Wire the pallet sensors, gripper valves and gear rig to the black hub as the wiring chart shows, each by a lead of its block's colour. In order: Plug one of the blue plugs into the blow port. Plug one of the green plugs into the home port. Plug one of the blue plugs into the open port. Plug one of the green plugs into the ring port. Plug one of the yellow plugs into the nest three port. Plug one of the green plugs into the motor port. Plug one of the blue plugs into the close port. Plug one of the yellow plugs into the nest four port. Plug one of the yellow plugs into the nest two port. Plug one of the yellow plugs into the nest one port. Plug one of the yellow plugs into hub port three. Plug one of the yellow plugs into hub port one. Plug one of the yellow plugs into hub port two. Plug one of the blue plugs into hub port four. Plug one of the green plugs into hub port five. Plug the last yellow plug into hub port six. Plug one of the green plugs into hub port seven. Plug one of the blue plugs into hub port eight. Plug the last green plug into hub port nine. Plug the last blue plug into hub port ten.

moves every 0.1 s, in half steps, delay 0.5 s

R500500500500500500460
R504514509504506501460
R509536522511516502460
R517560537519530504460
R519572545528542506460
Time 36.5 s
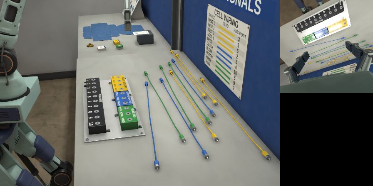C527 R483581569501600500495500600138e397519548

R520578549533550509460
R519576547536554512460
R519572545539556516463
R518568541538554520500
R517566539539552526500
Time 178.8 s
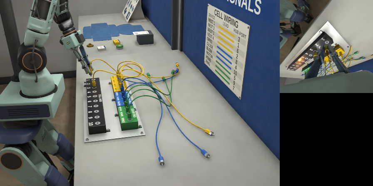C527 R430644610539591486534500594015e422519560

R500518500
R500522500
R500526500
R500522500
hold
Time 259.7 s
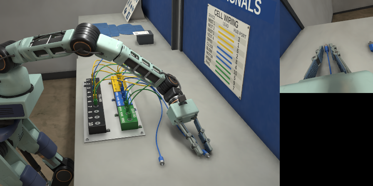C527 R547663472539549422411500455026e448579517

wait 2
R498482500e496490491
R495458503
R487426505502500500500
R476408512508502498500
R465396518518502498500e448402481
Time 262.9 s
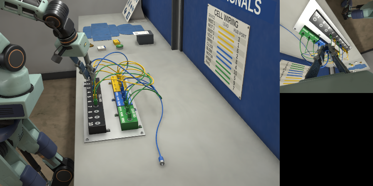C527 R442618525519587545406504533015e346529492

R519520502
hold
R502500500
hold
hold
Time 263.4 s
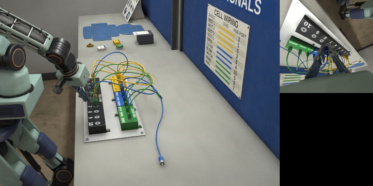C527 R443642526517586549406500533015e359534482

hold
hold
R506506501
R513512501502500501500
R511514502
R506514501
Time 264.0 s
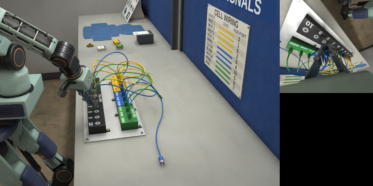C527 R445644527517586548406500534015e361535482

R502512501
R502510500
R500514500
R500518500
R500522500
R500524500
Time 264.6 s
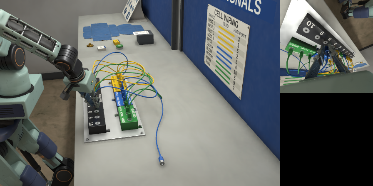C527 R447647527517586549406499534015e365537479

R500522500
R500512500
R500504500
R500498500
R500496500
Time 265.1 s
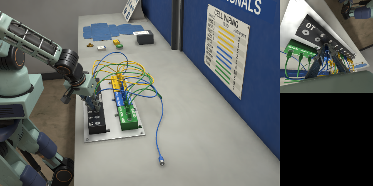C527 R447651527517585549406500534016e366539477

hold
hold
R500496498500500500511
hold
hold
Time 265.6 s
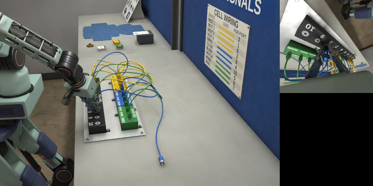C527 R447651527517586549406499534015e367538478

hold
hold
hold
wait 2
R497490495
R494472485
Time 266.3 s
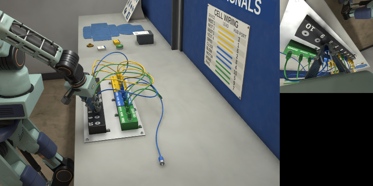C527 R447651527517586548406499534025e366538478

R489452472
R487432462
R483416453500502502500
R480402443503504503500e447476537
R484396448507512511513e464476537
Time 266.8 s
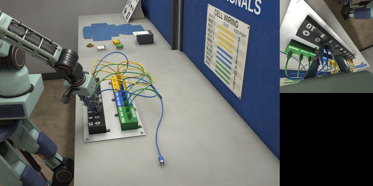C527 R447648525517586548406500534027e364537479

R491388461513520520500e484474539
R509408504514528525500e517470537
R535446560518534531500
R550484599518536535500
R555504612517540539500
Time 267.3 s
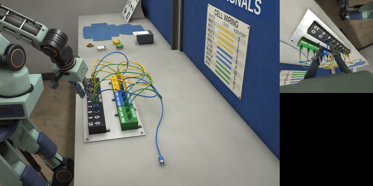C527 R442624512517586549408496538027e350531488

R553510613516542541500
R556512614516544543500
R557512612517546545500
R555512612516546550500
R553512613514548552500
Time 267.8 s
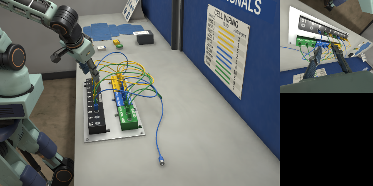C527 R451612528509582557430465562040e363523497

R555514612513548555500
R555514610510546553500e593530511
R555514610509544555500
R553512611509542555500
R556512614507542558500
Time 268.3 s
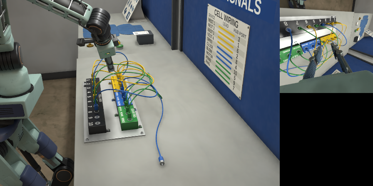C527 R466615559499575566483434574040e388525501

R555514610505540556500
R556516614504538559500
R555520612503534555500
R555526612502532553500
R551544603501530549500
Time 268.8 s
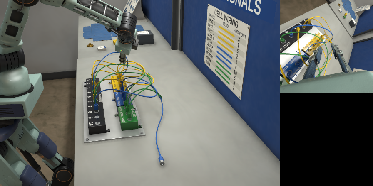C527 R480618588489566575546437563040e414534508

R547566594501528547500
R539584579499524541500e563590551
R532596566498520537500e556596546
R524590548498516527500
R516576533500510516500
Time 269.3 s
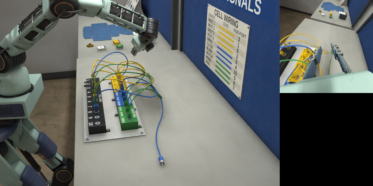C527 R494624618480556580586471542040e436550525

R511554520
R506530509
R501508504500502500500
hold
hold
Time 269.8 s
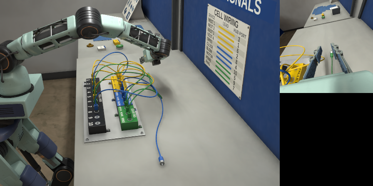C527 R502648634475550583596500528040e450573537

hold
hold
hold
R502522501500500500490
R504542501
R504554501500498500500
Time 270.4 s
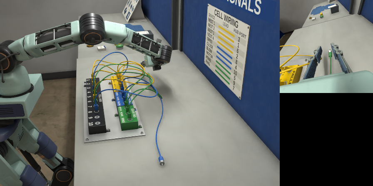C527 R503650635476550583596500527040e451575539

R502550500
R500542502
R500528502
R500514500
hold
hold
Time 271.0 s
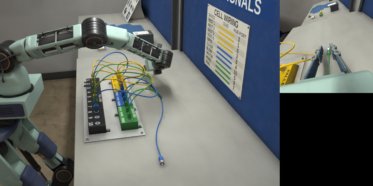C527 R503659635475550583596500528030e453583540

hold
R502504500498500500470
hold
hold
R498504499500500500500
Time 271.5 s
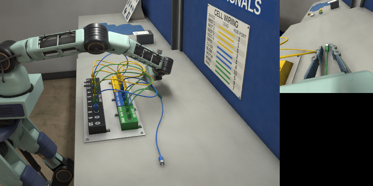C527 R503663635475550583596500528030e453586541

hold
hold
hold
hold
R498480499
R498454499
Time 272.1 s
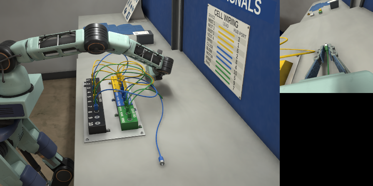C527 R504664635476550583596500528015e453586541

R500422500499498496500
R500404500500496492500
R500388500500492482500
R500378498499488471500
R499372494500484463500
R492376483500482457500e454416480
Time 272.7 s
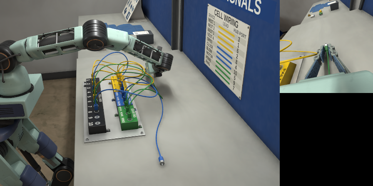C527 R503655635476550583596499528015e452579540

R478390460497478453500e444414464
R466408432497476451500e431410450
R454440408496474449500e422416440
R446474393494470450500e417428435
R442492386492468448500e414436438
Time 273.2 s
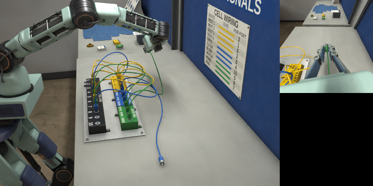C527 R503622634482557580588472539015e442555537

R442498382490466447500e407442446
R442502384487464445500e406450458
R442502384485462446500e402454469
R442502386484460448500e401458482
R442502384482458449500e398460495
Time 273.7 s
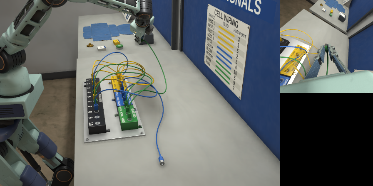C527 R491608609495567574554439559015e419533521

R442500382480458451500e399464509
R442500384479460454500e404464539
R442500386477460456500e416464573
R441500387478460460500e437470601
R441500387479460462500
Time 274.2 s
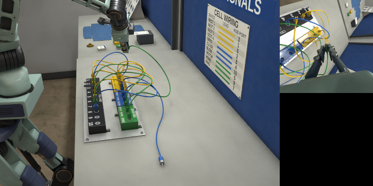C527 R475609578508576564496436576015e391520514

R443500388478462466500
R443502388478464468500
R443506388479468472500
R443524390480470474500
R449550407483474479500
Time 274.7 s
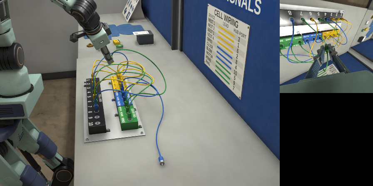C527 R458609543521583552442468575015e372512537

R463586441488482484500
R480610474492490492500
R497612495493496496500e481520377
R513598501e492528379
R523568503
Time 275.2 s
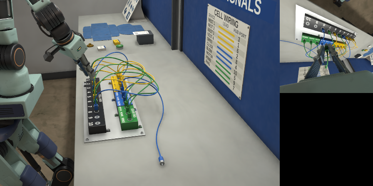C527 R444615518528585544421494561015e371511541

R526542506
R519520504
R510508500500500500500
hold
hold
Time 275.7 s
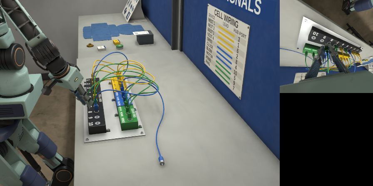C527 R444641515529586542418500557015e369517510

hold
hold
hold
R506504501500500498500
R511510502
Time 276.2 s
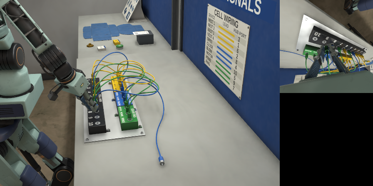C527 R447644516529586542418500557015e370519506

R511512502498500499500
R506512501
R502512501
R500512500500500498500
R500514500
R500518500
R500522500
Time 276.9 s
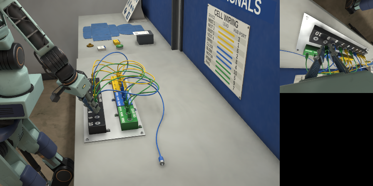C527 R449646516530586541418502557015e372520504

R500524500
R500520500
hold
R500504500
R500498500
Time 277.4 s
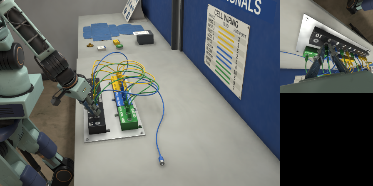C527 R449649516531586541418503557015e372522500

R500496500
hold
hold
R500496500500500500511
hold
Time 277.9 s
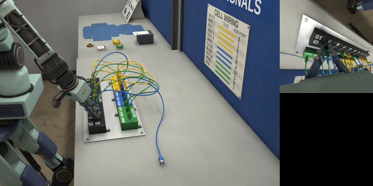C527 R449651516530586541418502557015e373523499

hold
hold
R497490495
R489474488
R482454477
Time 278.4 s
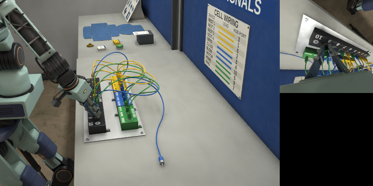C527 R449650516530586541418502557025e373522500

R478436468
R472422461500500500500
R467408456498500500500
R468400450487496499513
R475400444475492498500
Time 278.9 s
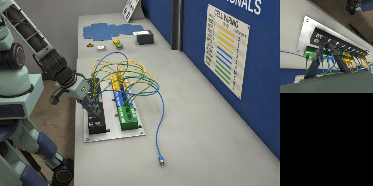C527 R446643512531586540418503557027e370519506

R505418441462490497500
R549448437454488498500
R576476439451486501500
R583502452451486503500
R584512462451486501500
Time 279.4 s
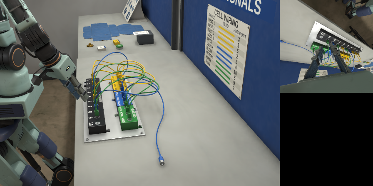C527 R439620500531590531417510554037e370511537

R579514469455486502500
R576512472458488504500
R574512472460488503500
R576514474458488506500
R576516472457488508500
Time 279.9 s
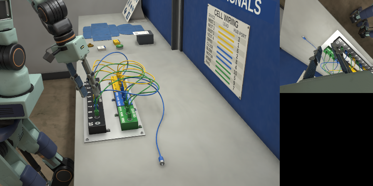C527 R456614487528596494411528535040e371511537

R579516469455488511500
R584524466450490514500
R596536463445488519500
R599556465443488521500e653590468
R589576467446490523500
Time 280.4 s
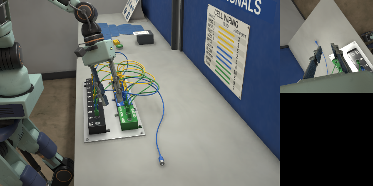C527 R476618479524589462406531513040e381516517

R574588472452494522500
R559590480461496517500
R542584486472496513500
R528572489483496508500e557576507
R517548494491498504500e531548501
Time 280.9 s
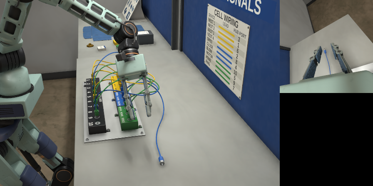C527 R499630469514567427401513493040e416536508

R508524498496498501500
R502508501
hold
hold
hold
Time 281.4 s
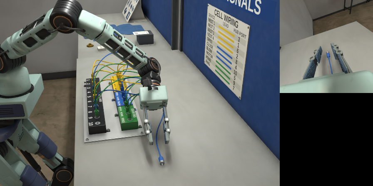C527 R509649465508550414400500490040e437558511

hold
R503520497500500500487
R507542494
R505556497
R501552498
R500540500
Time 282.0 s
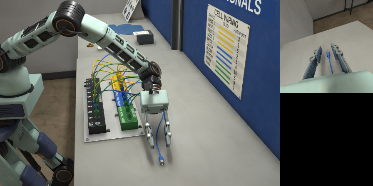C527 R510650466509550414401500489040e437559511

R502526500e506522492
R500514500e502512491
hold
hold
R500504500
